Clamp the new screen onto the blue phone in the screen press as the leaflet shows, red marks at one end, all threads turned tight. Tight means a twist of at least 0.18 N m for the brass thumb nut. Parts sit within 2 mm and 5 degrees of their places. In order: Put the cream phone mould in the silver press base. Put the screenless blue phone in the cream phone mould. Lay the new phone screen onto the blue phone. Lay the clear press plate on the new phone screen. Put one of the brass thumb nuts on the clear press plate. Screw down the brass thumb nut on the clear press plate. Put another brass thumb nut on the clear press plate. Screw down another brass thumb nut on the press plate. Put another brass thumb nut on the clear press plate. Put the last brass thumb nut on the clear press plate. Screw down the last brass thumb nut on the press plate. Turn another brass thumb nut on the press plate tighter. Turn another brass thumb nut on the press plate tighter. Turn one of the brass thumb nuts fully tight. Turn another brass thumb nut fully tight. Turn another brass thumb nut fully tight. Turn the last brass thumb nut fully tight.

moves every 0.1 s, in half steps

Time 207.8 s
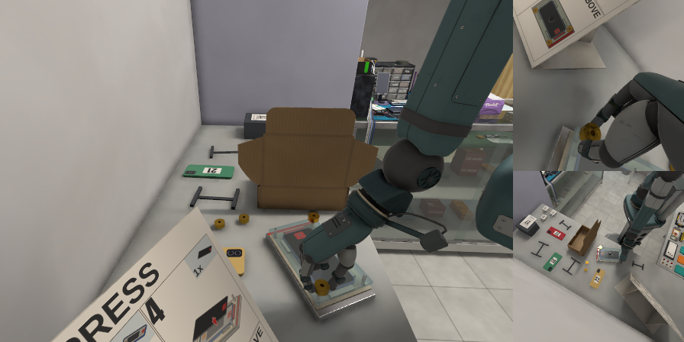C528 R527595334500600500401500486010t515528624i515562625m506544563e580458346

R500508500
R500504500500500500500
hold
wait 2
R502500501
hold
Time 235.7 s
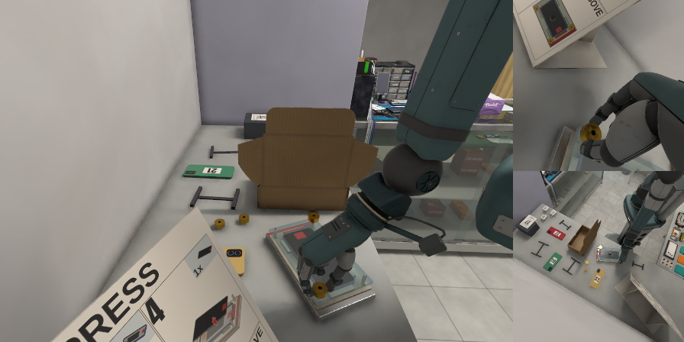C528 R527596334500600500401500485009t514529624i517564626m506544570e578459346

Rt502497500i499503500
Rt501496499i500504499
Rt497497499i503502499
Rt491500500i508500500
R500502500t486504500i512496500
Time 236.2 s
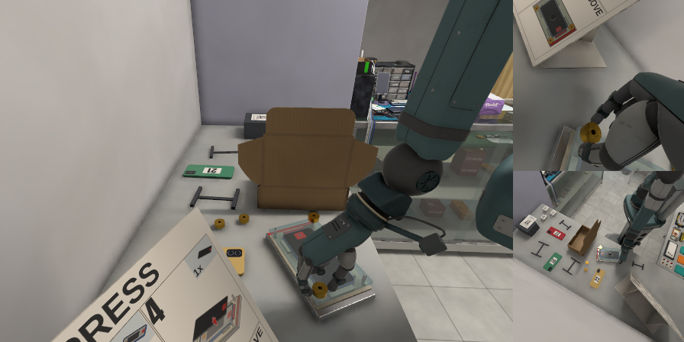C528 R527596334500600500401500485015t514526624i517567625m506544570e578459346

Rt486507500i512493500
R500500500t493508500i507492500
Rt502510500i500491499
Rt508512499i494488497
Rt509511498i493488496
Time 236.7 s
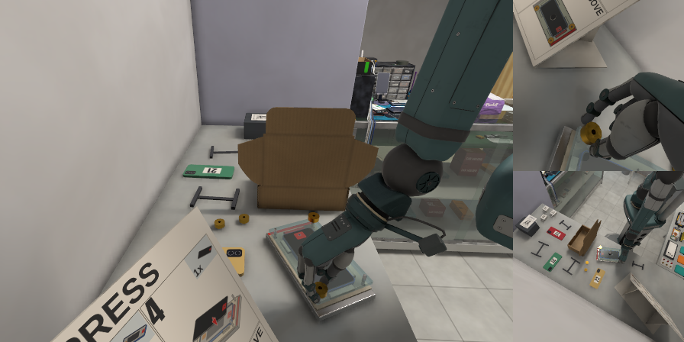C528 R527596334500600500401500485001t502535624i529559625m506544570e578459346

Rt510507499i495491497
Rt510506499i495491497
Rt511506499i495491497
Rt511507498i494491496
Rt511508497i493491496
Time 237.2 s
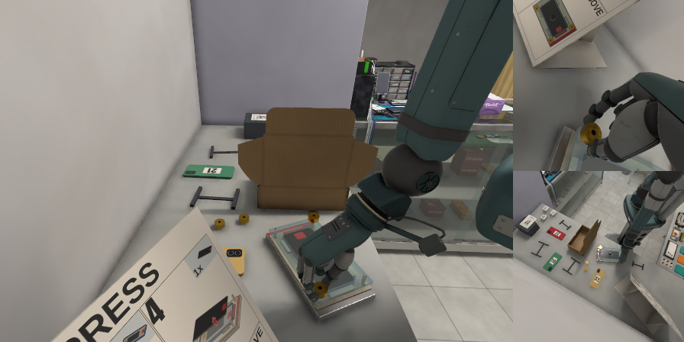C528 R527596334500600500401500485004t505533624i525560626m506544570e578459346

Rt512509497i493491496
Rt511510497i494490496
Rt510511497
Rt508512496
Rt503498499i498501499
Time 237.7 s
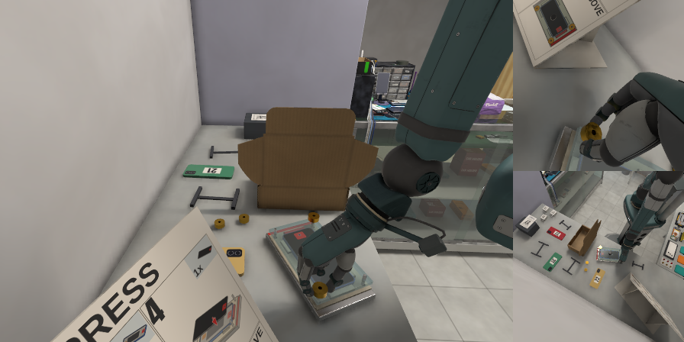C528 R527596334500600500401500485009t513529625i517564626m506544570e578459346

Rt502495499i499504499
Rt499496500i501503500
Rt493498500i506501500
Rt487502500i511497500
Rt485506500i513494500
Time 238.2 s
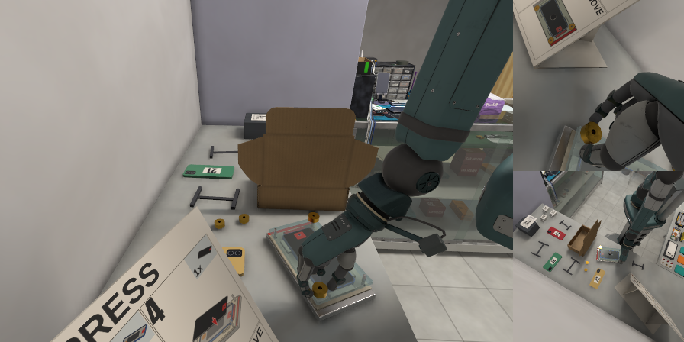C528 R527596334500600500401500485014t509526624i521567625m506544570e578459346

Rt490508500i509493500
Rt499509500i503492499
Rt506511499i496489498
Rt510512499i494488497
Rt510507499i494491497
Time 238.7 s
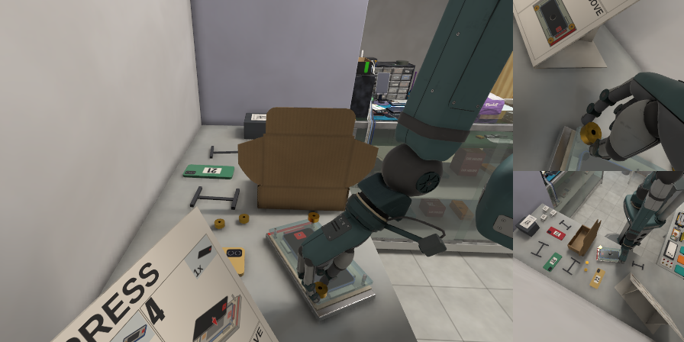C528 R527596334500600500401500485001t502535624i529558625m506544570e578459346

hold
Rt510507499i494492497
Rt510507498i494491496
Rt512508498i494491496
Rt512509497i494491496
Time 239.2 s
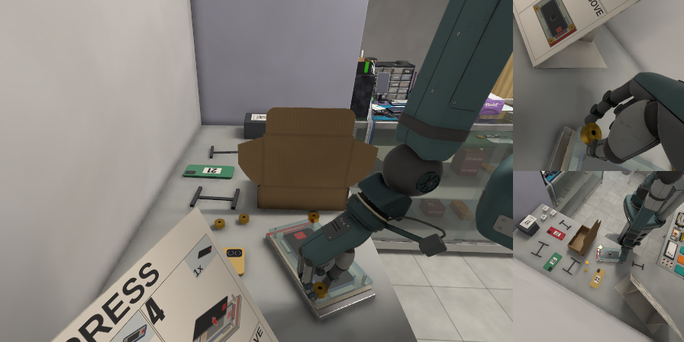C528 R527596334500600500401500485005t506532624i524561626m506544570e578459346

Rt512510497i495490496
Rt511511496i495489496
hold
Rt503499499i497500499
Rt501496500i499503500
